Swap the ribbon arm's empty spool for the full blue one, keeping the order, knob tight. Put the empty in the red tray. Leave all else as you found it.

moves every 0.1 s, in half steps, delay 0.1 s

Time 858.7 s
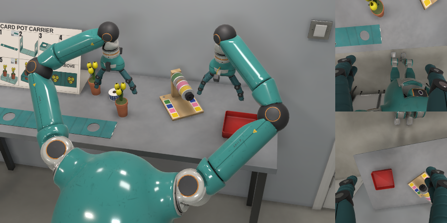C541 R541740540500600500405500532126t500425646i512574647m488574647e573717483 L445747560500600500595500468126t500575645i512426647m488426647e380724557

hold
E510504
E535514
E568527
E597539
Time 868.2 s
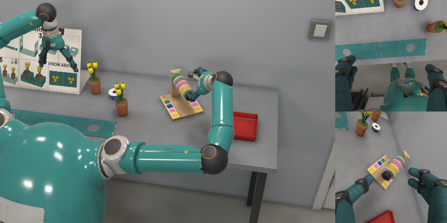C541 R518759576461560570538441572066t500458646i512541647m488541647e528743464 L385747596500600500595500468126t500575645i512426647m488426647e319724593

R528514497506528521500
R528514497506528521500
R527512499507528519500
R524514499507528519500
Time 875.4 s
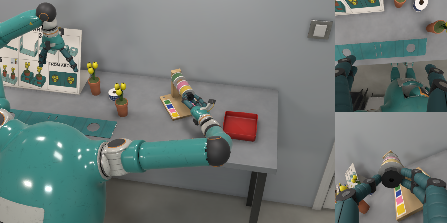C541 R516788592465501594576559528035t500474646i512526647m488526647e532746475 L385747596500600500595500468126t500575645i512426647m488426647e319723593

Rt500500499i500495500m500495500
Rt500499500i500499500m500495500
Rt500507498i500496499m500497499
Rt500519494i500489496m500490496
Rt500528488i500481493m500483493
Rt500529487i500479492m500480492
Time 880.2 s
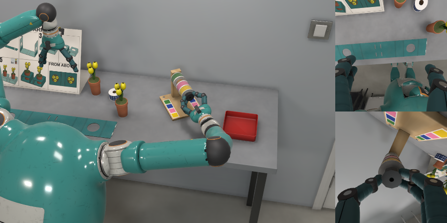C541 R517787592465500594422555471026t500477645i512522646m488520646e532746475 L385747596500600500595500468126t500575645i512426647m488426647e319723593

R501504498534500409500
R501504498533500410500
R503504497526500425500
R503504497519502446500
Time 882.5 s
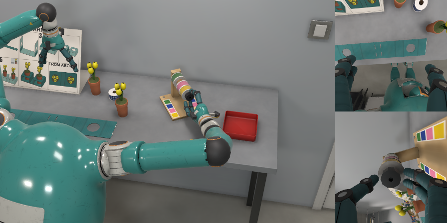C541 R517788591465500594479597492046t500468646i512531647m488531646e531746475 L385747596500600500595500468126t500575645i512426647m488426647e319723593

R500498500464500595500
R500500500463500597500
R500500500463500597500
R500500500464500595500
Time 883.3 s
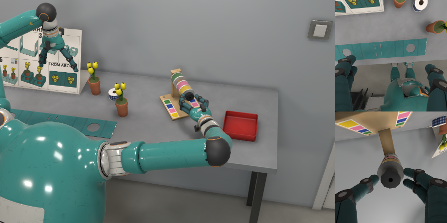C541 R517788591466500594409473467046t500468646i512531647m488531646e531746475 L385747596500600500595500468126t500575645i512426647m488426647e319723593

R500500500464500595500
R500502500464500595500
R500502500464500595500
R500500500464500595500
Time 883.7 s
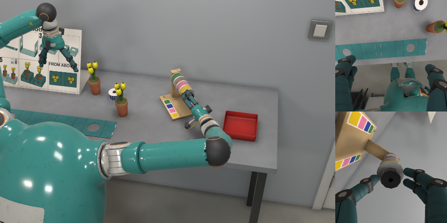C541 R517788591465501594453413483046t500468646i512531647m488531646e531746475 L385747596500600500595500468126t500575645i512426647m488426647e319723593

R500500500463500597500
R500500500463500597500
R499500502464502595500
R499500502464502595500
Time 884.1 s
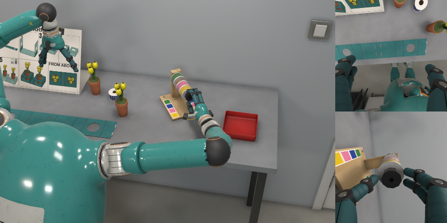C541 R517788591465501594523403509046t500468646i512531647m488531646e531746475 L385747596500600500595500468126t500575645i512426647m488426647e319723593

R500500500464500595500
R500498500466500597500
R500500500466500597500
R500500500464500595500
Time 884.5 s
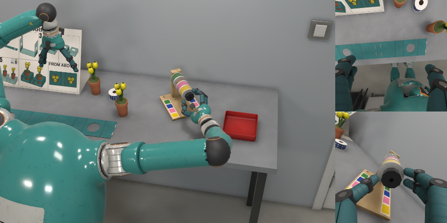C541 R517788592465500594580448530046t500468646i512531647m488531646e531746475 L385747596500600500595500468126t500575645i512426647m488426647e319723593

R502500501464500593500
R500500500470500577500
R500500500479500556500
R500500500491502529500
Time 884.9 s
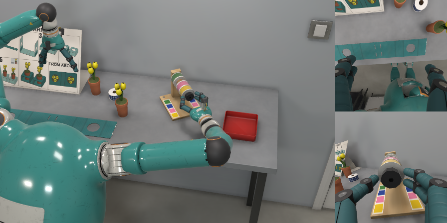C541 R517788592465501594593510535046t500468646i512531647m488531646e531746475 L385747596500600500595500468126t500575645i512426647m488426647e319723593

R500500500497502510500
R498500499499500502500
hold
Rt500504500i500496500m500496500
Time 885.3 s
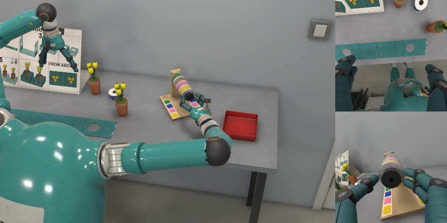C541 R517788592465500594590530533046t500468646i512531647m488531646e531746475 L385747596500600500595500468126t500575645i512426647m488426647e319723593

Rt500505500i500495500m500495500
Rt500505500i500495500
Rt500505500i500495500m500495500
Rt500505500i500495500m500496500
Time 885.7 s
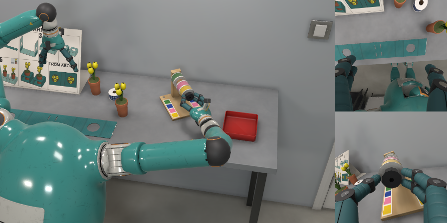C541 R517788592465500594590530533036t500472646i512526647m488526646e531746475 L385747596500600500595500468126t500575645i512426647m488426647e319723593

Rt500505500i500495500m500496500
Rt500501500i500495500m500496500
Ri500498500m500501500
Rt500511496i500492497m500493498
Rt500522491i500485494m500485495
R500500500501500496500t500529487i500479492m500479492
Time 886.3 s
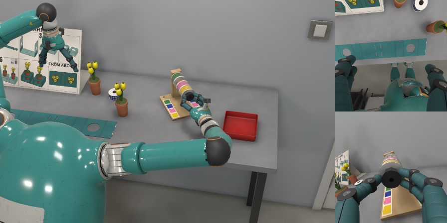C541 R517788592465500594590530533029t500476645i512521647m488523646e531746475 L385747596500600500595500468126t500575645i512426647m488426647e319723593

R503502500507500480500
R503502500516500459500
R503502500525500432500
R503502500531500414500
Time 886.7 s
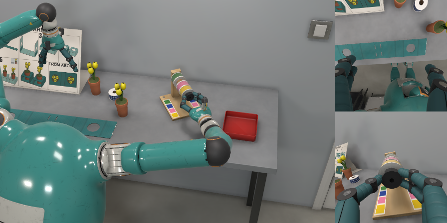C541 R516787592465500594594506535027t500477645i512521646m488522646e531746475 L385747596500600500595500468126t500575645i512426647m488426647e319723593

R504502498534500406500
R503502497537500403500
R503500497537500403500
R504500498534500403500
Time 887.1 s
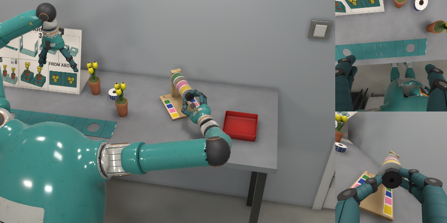C541 R516788592465500594572436527027t500477645i512521646m488522646e531746475 L385747596500600500595500468126t500575645i512426647m488426647e319723593

R503500500534500403500
R501500498537500403500
R503500497537498403500
R503498497534500403500
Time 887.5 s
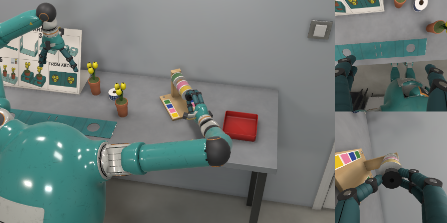C541 R517788592465500594510401504026t500477645i512521646m488522646e532746475 L385747596500600500595500468126t500575645i512426647m488426647e319723593

R503498497535500402500
R501500498537500403500
R501500498537500403500
R500498497536500405500
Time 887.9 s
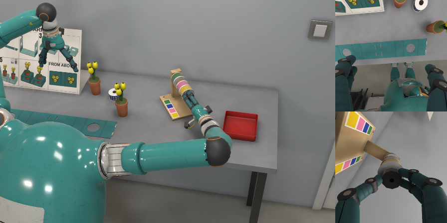C541 R517788592465500594449416481026t500477645i512521646m488522646e532746475 L385747596500600500595500468126t500575645i512426647m488426647e319723593

R500498497534500403500
R500498497534500403500
R500500497536500405500
R500500497537500403500
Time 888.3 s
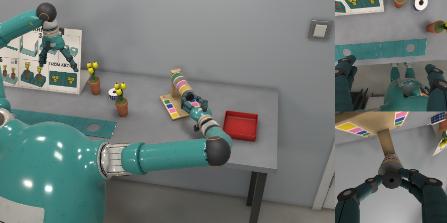C541 R517788592465501594407487466026t500477645i512520646m488522646e531746475 L385747596500600500595500468126t500575645i512426647m488426647e319723593

R501500496537500403500
R499500494536500405500
R499500494534500403500
R498500496534500403500
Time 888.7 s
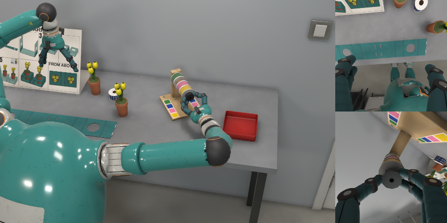C541 R517788592465500594425560472026t500477645i512520646m488522646e531746475 L385747596500600500595500468126t500575645i512426647m488426647e319723593

R498502496536500405500
R499502494536500407500
R499502494527500424500
R501502496519500446500
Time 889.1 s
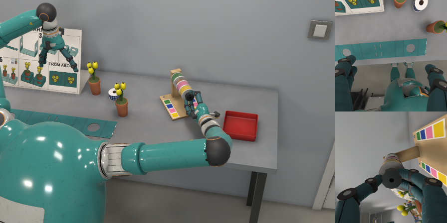C541 R517787592466500594482598494026t500477645i512520646m488522646e531746475 L385747596500600500595500468126t500575645i512426647m488426647e319723593

R501502496512498471500
R501502496503500490500
hold
hold
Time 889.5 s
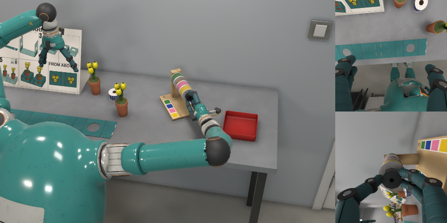C541 R517787592465500594502600500026t500477645i512520646m488522646e531746475 L385747596500600500595500468126t500575645i512426647m488426647e319723593

R500500500500500500500
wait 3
Rt500523491i500483494m500482494
Rt500510497i500493498m500492498
Rt500499500i500501500m500501500
Rt500498500i500502500m500502500
Rt500497500i500503500m500503500
Rt500497500i500504500m500504500
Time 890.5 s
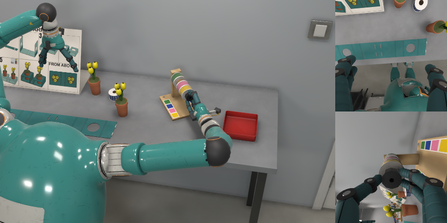C541 R517787591466500594502600500030t500475645i512522646m488524646e531746475 L385747596500600500595500468126t500575645i512426647m488426647e319723593

Rt500493500i500508500m500507500
Rt500495500m500505500
Rt500496500
hold
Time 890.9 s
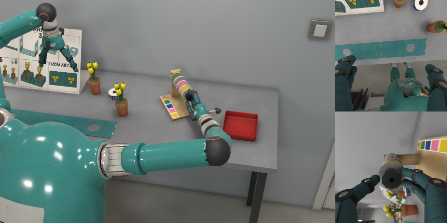C541 R517787591466500594502600500040t500470645i512528646m488529646e531746475 L385747596500600500595500468126t500575645i512426647m488426647e319723593

R500500500499500502500m500501500
R500502497494500516500
R500502497488500537500
R501502498477500562500
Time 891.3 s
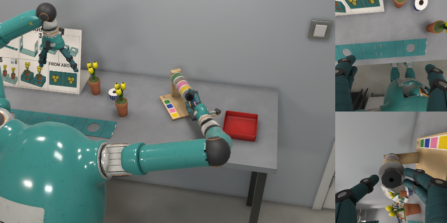C541 R517788591466500594493600497045t500468645i512531646m488531646e531745475 L385747596500600500595500468126t500575645i512426647m488426647e319723593

R501500498469500584500
R500500500466500594500
R500500500464500595500
R500500500464500595500
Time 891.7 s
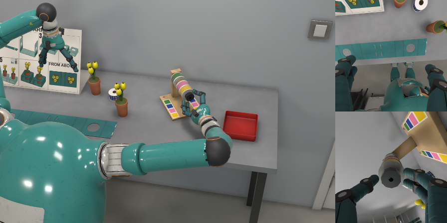C541 R517788591465500594443580479045t500468645i512531646m488531646e531745475 L385747596500600500595500468126t500575645i512426647m488426647e319723593

R500498500464500595500
R500500500463500597500
R500500500463500597500
R500500500464500595500
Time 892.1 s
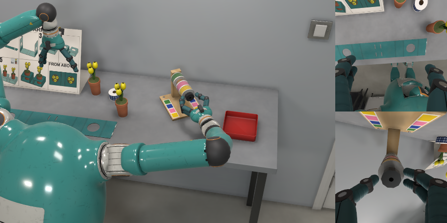C541 R517788591465501594406505465045t500468645i512531646m488531646e531745475 L385747596500600500595500468126t500575645i512426647m488426647e319723593

R500500500464500595500
R499500502464500595500
R499500502464502595500
R500500500464502595500
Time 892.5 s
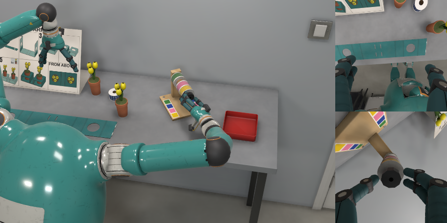C541 R517788591465500594429434474045t500468645i512531646m488531646e531746475 L385747596500600500595500468126t500575645i512426647m488426647e319723593

R501500498464500595500
R500500500464500595500
R500500500465500598500
R500500500465500598500
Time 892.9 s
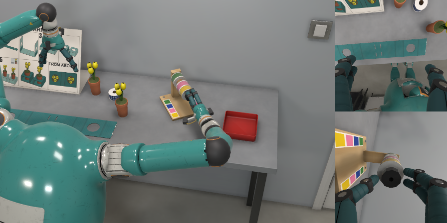C541 R517788591465501594483402494045t500468645i512531646m488531646e531745475 L385747596500600500595500468126t500575645i512426647m488426647e319723593

R500500500464500595500
R499500502464500595500
R499500502464500595500
R500500500464500595500
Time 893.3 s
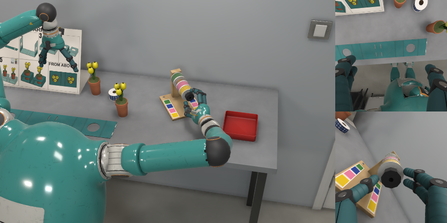C541 R517788591465500594560423523045t500468645i512531646m488531646e531746475 L385747596500600500595500468126t500575645i512426647m488426647e319723593

R500500500464500595500
R500500500463500597500
R500500500464502595500
R500500500470502579500
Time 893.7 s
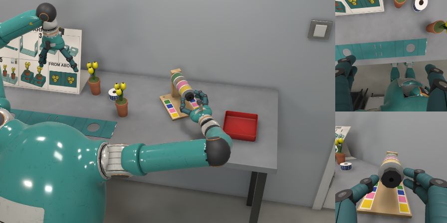C541 R517788591465500594592480535045t500468645i512531646m488531646e531746475 L385747596500600500595500468126t500575645i512426647m488426647e319723593

R500500500478500560500
R500500500487500534500
R500500500495500512500
R500500500
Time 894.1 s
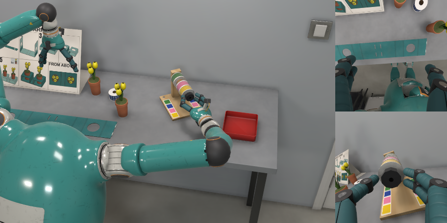C541 R517788591465500594590529533045t500468645i512531646m488531646e531746475 L385747596500600500595500468126t500575645i512426647m488426647e319723593

hold
Rt500502500i500498500m500498500
Rt500504500i500495500m500496500
Rt500504500
Rt500504500i500495500m500496500
Rt500504500i500495500m500496500
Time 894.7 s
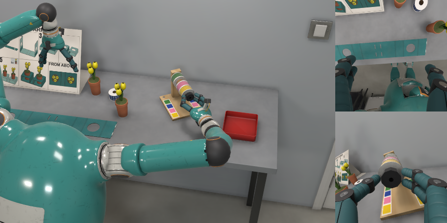C541 R517788591465500594590529533038t500472645i512527646m488528646e531746475 L385747596500600500595500468126t500575645i512426647m488426647e319723593

Rt500504500i500495500m500496500
Rt500504500i500495500m500496500
Rt500499500i500501500m500496500
Rt500499500i500501500m500496500
R500500500506500484500m500499500
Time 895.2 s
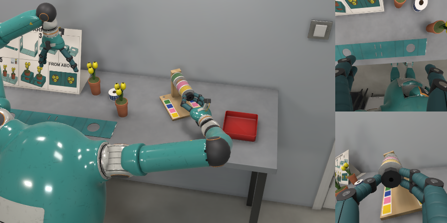C541 R517788591465500594590529533031t500475645i512523647m488523646e531746475 L385747596500600500595500468126t500575645i512426647m488426647e319723593

R500500500514500462500t500509498i500492498m500495499
R500500500523500438500t500517495i500487496m500490497
R501498498531500419500t500515496i500488497
R501498498536498407500t500516494i500487496m500489496
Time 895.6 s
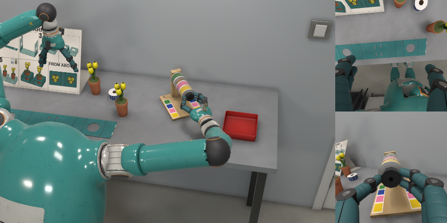C541 R517788591465501594594501534029t500476645i512522646m488521646e531746475 L385747596500600500595500468126t500575645i512426647m488426647e319723593

R501498498537498403500t500518493i500485495m500486495
R501500498537500403500t500521491i500483494m500484494
R500500497536500405500t500524490i500481494m500483494
R500500497536500405500t500526489i500479493m500481493
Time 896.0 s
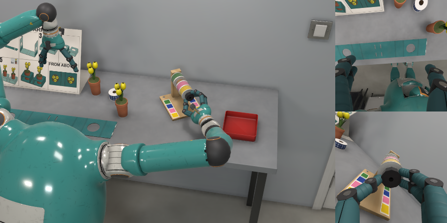C541 R517788591465500594574439528027t500476645i512522646m488521646e531746475 L385747596500600500595500468126t500575645i512426647m488426647e319723593

R500500497535500402500
R500500497536500405500
R500500497536500405500i500479492
R500500497535500402500
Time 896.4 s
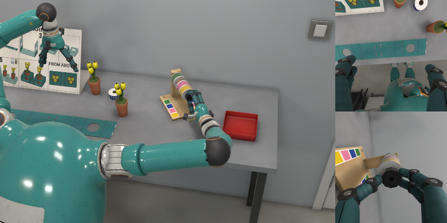C541 R517788591465500594514401505027t500477645i512522646m488521646e531746475 L385747596500600500595500468126t500575645i512426647m488426647e319723593

R500500497535500402500
R500500497536500405500
R500502497536500405500
R500502497534500403500
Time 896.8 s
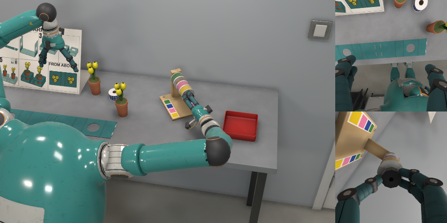C541 R517788591465500594438425477027t500477645i512522646m488520646e531746475 L385747596500600500595500468126t500575645i512426647m488426647e319723593

R500502497534500403500
R500502497534500403500
R501502496536500405500
R501502496536500405500
